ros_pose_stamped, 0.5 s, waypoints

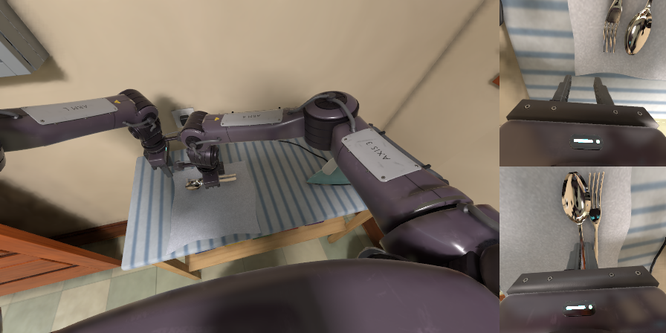R 506 44 38, 17 -1 -99, 99 1 17, 7. L 582 203 54, -1 0 -100, -100 0 1, 42. Base. Camera 128 -11 628, 57 -12 -81, -20 -98 0
right_pose: {position: {x: 0.5057, y: 0.0437, z: 0.0382}, orientation: {x: 0.703, y: 0.706, z: 0.059, w: 0.063}}
right_gripper: {position: 0.0073}
left_pose: {position: {x: 0.5821, y: 0.2032, z: 0.0539}, orientation: {x: 0.708, y: -0.706, z: -0.005, w: 0.005}}
left_gripper: {position: 0.0418}
base: {forward: 0.0000, left: 0.0000, turn_left: 0.000}

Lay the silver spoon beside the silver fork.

right_pose: {position: {x: 0.5055, y: 0.0442, z: 0.0198}, orientation: {x: 0.703, y: 0.706, z: 0.059, w: 0.062}}
right_gripper: {position: 0.0223}
left_pose: {position: {x: 0.5826, y: 0.2019, z: 0.0537}, orientation: {x: 0.708, y: -0.706, z: -0.006, w: 0.004}}
base: {forward: 0.0000, left: -0.0001, turn_left: 0.000}
